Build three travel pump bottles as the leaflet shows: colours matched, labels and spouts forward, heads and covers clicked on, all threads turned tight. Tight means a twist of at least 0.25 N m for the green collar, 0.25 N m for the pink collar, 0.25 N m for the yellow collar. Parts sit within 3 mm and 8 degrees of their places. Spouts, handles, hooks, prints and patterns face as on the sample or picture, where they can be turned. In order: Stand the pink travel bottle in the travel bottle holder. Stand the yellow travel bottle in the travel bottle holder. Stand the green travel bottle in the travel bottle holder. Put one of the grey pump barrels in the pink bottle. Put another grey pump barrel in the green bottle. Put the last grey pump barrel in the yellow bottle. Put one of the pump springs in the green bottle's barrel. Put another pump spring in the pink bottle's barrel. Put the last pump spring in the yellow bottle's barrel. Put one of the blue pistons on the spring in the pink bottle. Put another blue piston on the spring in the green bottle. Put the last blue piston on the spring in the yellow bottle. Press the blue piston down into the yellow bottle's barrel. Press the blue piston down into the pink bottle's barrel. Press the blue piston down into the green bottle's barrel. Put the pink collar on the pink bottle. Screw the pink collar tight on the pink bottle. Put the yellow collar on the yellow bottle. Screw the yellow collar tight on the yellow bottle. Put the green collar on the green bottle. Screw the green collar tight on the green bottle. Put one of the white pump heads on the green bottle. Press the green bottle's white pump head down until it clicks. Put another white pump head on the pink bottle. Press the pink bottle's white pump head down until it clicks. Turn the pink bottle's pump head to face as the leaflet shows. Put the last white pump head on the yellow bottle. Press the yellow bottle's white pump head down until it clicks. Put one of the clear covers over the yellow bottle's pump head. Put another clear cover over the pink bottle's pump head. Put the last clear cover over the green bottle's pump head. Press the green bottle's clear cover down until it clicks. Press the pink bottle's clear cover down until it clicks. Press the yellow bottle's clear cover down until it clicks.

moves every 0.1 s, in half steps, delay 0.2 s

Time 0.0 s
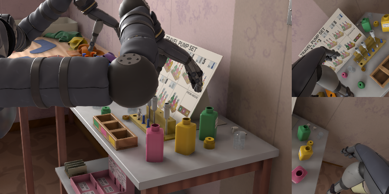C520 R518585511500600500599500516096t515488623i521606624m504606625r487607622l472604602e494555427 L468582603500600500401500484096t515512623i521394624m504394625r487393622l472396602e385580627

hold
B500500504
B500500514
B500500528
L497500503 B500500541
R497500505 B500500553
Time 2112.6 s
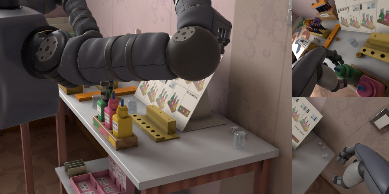C520 R540566523500600500578500562037t515521625i524573625m506573625r490540566l479539560e520543430 L467616584500600500489500401038t515480625i524427625m506427625r490460566l478461560e428538622

hold
L498500500499500502500
Le498492500
hold
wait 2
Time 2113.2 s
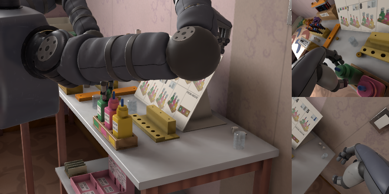C520 R540566523500600500578500562037t515521625i524573625m506573625r490540566l479539560e520543430 L467616584499600500489500401038t515480625i524427625m506427625r490460566l478461560e427538622

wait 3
L500500498501500498500
hold
L500498500500500500500
hold
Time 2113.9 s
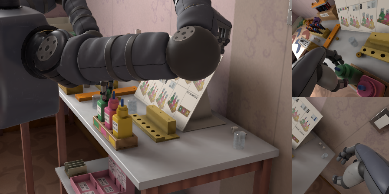C520 R540566523500600500578500562037t515521625i524573625m506573625r490540566l479539560e520543430 L467616584500600500488500401038t515480625i524427625m506427625r490460566l478461560e428537622

hold
L500500500
hold
L500502500
L500502502
hold
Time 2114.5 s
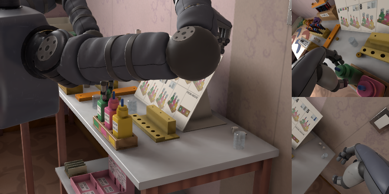C520 R540566523500600500578500562037t515521625i524573625m506573625r490540566l479539560e520543430 L467616584500600500489500401038t515480625i524427625m506427625r490460566l478461560e428537622

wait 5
L500498498
hold
hold
hold
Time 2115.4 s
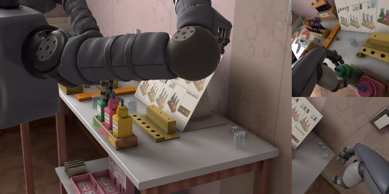C520 R540566523500600500578500562037t515521625i524573625m506573625r490540566l479539560e520543430 L467616584500600500489500401038t515480625i524427625m506427625r490460566l478461560e428537622

hold
hold
L498500500
L498502500
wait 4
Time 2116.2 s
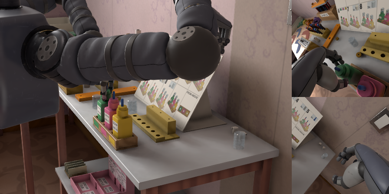C520 R540566523500600500578500562037t515521625i524573625m506573625r490540566l479539560e520543430 L467616584500600500489500401038t515480625i524427625m506427625r490460566l478461560e428537622

hold
L500498500
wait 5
L500500502
hold
hold
hold
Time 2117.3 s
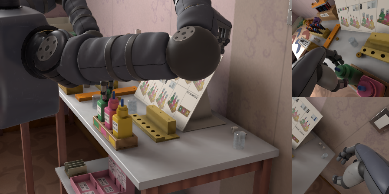C520 R540566523500600500578500562037t515521625i524573625m506573625r490540566l479539560e520543430 L467616584500600500489500401038t515480625i524427625m506427625r490460566l478461560e428537622

hold
hold
L500500498
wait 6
L498500500498500500500
hold
hold
hold
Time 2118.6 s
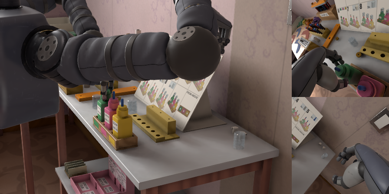C520 R540566523500600500578500562037t515521625i524573625m506573625r490540566l479539560e520543430 L467616584500600499489499401038t515480625i524427625m506427625r490460566l478461560e427537622

hold
hold
L500500500502500500500
L502500500
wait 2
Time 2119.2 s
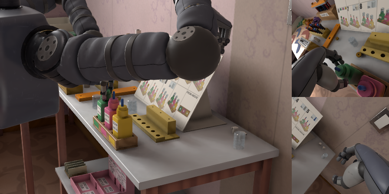C520 R540566523500600500578500562037t515521625i524573625m506573625r490540566l479539560e520543430 L467616584500600500488500401038t515480625i524427625m506427625r490460566l478461560e428537622

hold
hold
hold
L498500500
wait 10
L500498500
hold
hold
hold
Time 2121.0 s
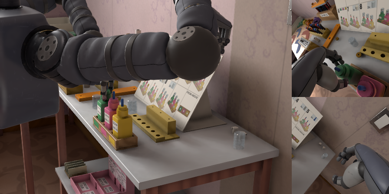C520 R540566523500600500578500562037t515521625i524573625m506573625r490540566l479539560e520543430 L467616584500600500488500401038t515480625i524427625m506427625r490460566l478461560e428537622

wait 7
L500502498
hold
hold
hold
hold
hold
L499500502
hold
hold
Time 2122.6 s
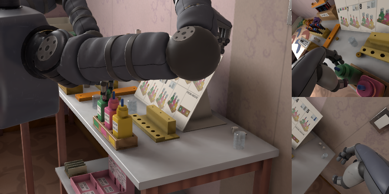C520 R540566523500600500578500562037t515521625i524573625m506573625r490540566l479539560e520543430 L467616584500600500488500401038t515480625i524427625m506427625r490460566l478461560e428537622

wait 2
L500498500
hold
L502498500
hold
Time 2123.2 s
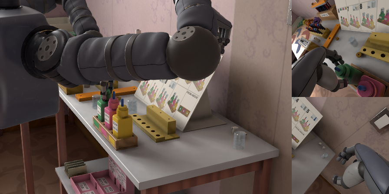C520 R540566523500600500578500562037t515521625i524573625m506573625r490540566l479539560e520543430 L467616584500600500488500401038t515480625i524427625m506427625r490460566l478461560e428537622

L500500500
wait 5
L498500500
hold
hold
hold
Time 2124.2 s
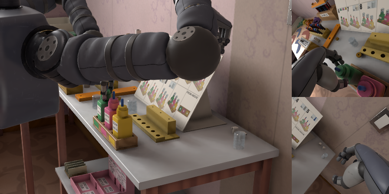C520 R540566523500600500578500562037t515521625i524573625m506573625r490540566l479539560e520543430 L467616584500600500488500401038t515480625i524427625m506427625r490460566l478461560e428537622

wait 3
L500502498
hold
L500500500
hold
hold
L500500500
hold
hold
L500498500
hold
hold
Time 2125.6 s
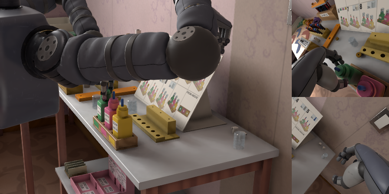C520 R540566523500600500578500562037t515521625i524573625m506573625r490540566l479539560e520543430 L467616584500600500489500401038t515480625i524427625m506427625r490460566l478461560e428537622

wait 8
L500502500498500500500
hold
hold
hold
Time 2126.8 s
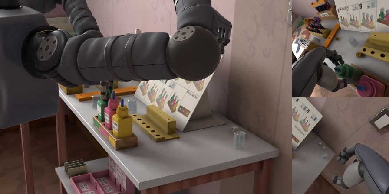C520 R540566523500600500578500562037t515521625i524573625m506573625r490540566l479539560e520543430 L467616584500600499489499401038t515480625i524427625m506427625r490460566l478461560e428537622

hold
hold
L500500500502500500500
L498498500
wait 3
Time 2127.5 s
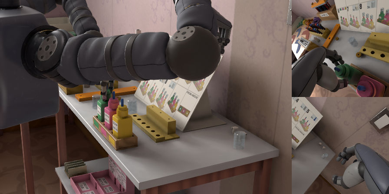C520 R540566523500600500578500562037t515521625i524573625m506573625r490540566l479539560e520543430 L467616584500600500488500401038t515480625i524427625m506427625r490460566l478461560e428537622

hold
hold
hold
L500500500
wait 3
L500500500
hold
hold
L500502500
hold
L500500500
hold
hold
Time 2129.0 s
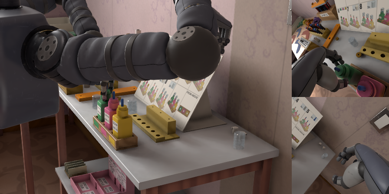C520 R540566523500600500578500562037t515521625i524573625m506573625r490540566l479539560e520543430 L467616584500600500489500401038t515480625i524427625m506427625r490460566l478461560e428538622

hold
hold
L500498500
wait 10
L498500499
hold
hold
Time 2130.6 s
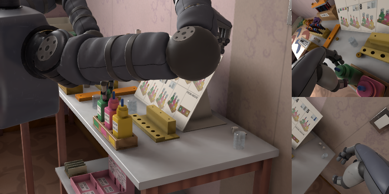C520 R540566523500600500578500562037t515521625i524573625m506573625r490540566l479539560e520543430 L467616584500600500489500401038t515480625i524427625m506427625r490460566l478461560e428537622

hold
hold
hold
hold
L500500502
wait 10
L500502498
hold
L500500500
hold
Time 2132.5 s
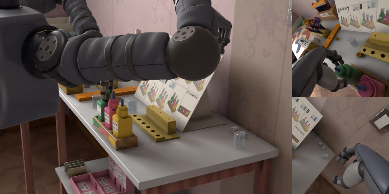C520 R540566523500600500578500562037t515521625i524573625m506573625r490540566l479539560e520543430 L467616584500600500489500401038t515480625i524427625m506427625r490460566l478461560e428538622

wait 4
L500498500500498498500
hold
L500498500500500500500
hold
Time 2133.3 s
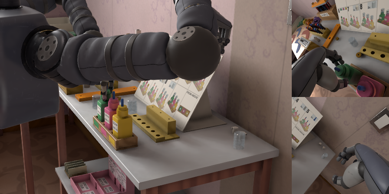C520 R540566523500600500578500562037t515521625i524573625m506573625r490540566l479539560e520543430 L467616584501600500489500401038t515480625i524427625m506427625r490460566l478461560e428538622

L500500500
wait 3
L498502500
L498502500500502500500
hold
hold
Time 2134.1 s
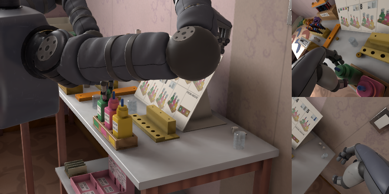C520 R540566523500600500578500562037t515521625i524573625m506573625r490540566l479539560e520543430 L467616584500600500489500401038t515480625i524427625m506427625r490460566l478461560e428538622

hold
hold
L500498500500500502500
hold
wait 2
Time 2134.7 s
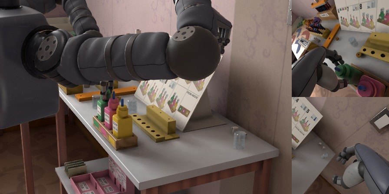C520 R540566523500600500578500562037t515521625i524573625m506573625r490540566l479539560e520543430 L467616584500600500488500401038t515480625i524427625m506427625r490460566l478461560e428537622

hold
hold
hold
hold
L500500500
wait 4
L500500500
L500502500500498498500
hold
L500500500
hold
hold
